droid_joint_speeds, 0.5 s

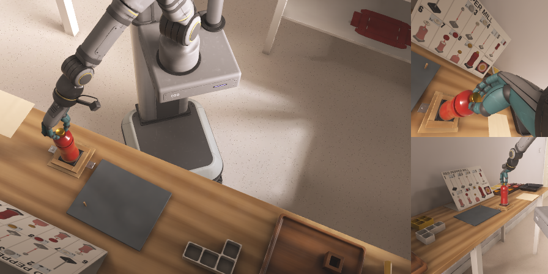R joints 47 13 -17 116 4 16 2, 274 -407 172, 0 1 -100, 39 -92 -1, 18, tips 13 24 104, 20 55 105, 5 55 105. Torso joints 574. Base. Camera 918 -269 1265, -42 21 -88, 29 95 8

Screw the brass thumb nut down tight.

[-0.90, 0.59, -0.78, -0.47, -0.37, 0.97, 2.16, 0.97, 0.000, 0.000, 0.000, 0.000, 0.000, 0.000, 0.000, 0.000, 0.000, 0.000, 0.000, 0.000, 0.000]
